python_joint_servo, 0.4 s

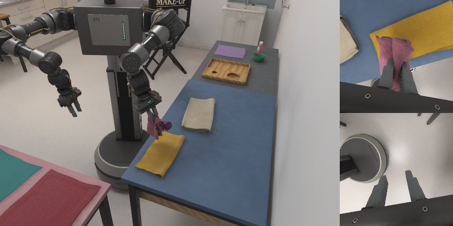R joints 92 29 -112 114 -59 -4 -84, 447 -146 912, -2 20 -98, 97 -22 -7, 35. L joints 107 14 -130 83 -74 13 9, 586 269 986, 0 32 -95, 57 -78 -26, 13. Torso joints 789. Base. Camera 1477 329 1668, -81 1 -59, -1 100 2
right.servo_j([1.603, 0.504, -1.952, 1.996, -1.029, -0.076, -1.463])
right.gripper.move(0.035)
left.servo_j([1.861, 0.239, -2.262, 1.444, -1.295, 0.221, 0.155])
left.gripper.move(0.013)
torso.move(0.789)
base.move(0.000, 0.000, 0.000)

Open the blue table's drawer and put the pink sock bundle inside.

right.servo_j([1.392, 0.397, -1.865, 1.884, -0.862, -0.269, -1.027])
left.servo_j([1.862, 0.240, -2.262, 1.446, -1.294, 0.221, 0.152])
left.gripper.move(0.007)
base.move(0.000, 0.000, -0.001)
